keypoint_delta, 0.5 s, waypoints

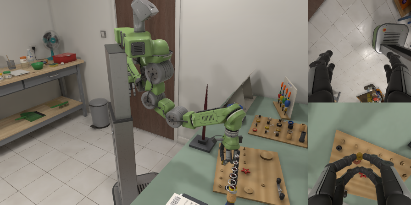R 333 713 878, 0 100 0, -6 0 100, 12, tips 19 -14 146, 18 15 147, -18 6 145, -18 -6 146. L -213 694 1760, 0 100 0, 28 0 -96, 126, tips 18 74 147, 18 -74 147, -18 -74 147, -18 74 147. Base. Camera 820, -1 41 91, 100 3 0

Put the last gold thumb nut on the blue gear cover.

R498497503500500512501501488t500510496i500484494m500489495r500511495 L498502504500499498500500498 B474606483
